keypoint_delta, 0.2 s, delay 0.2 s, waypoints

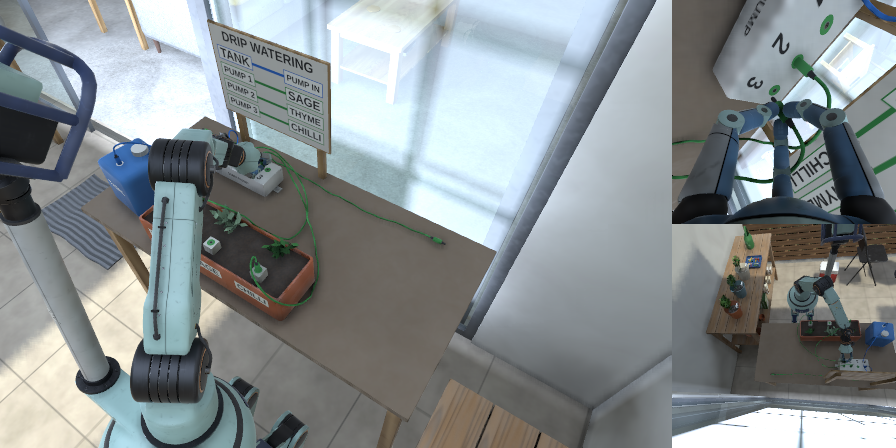R -233 959 1038, 30 73 62, 25 -68 69, 10, tips 0 -15 147, 12 1 144, -12 2 145. Base. Camera 1855, 0 77 64, 100 0 0

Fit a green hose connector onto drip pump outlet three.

R509502519505493505499507491t500502499i483496490m517496491 B500500500
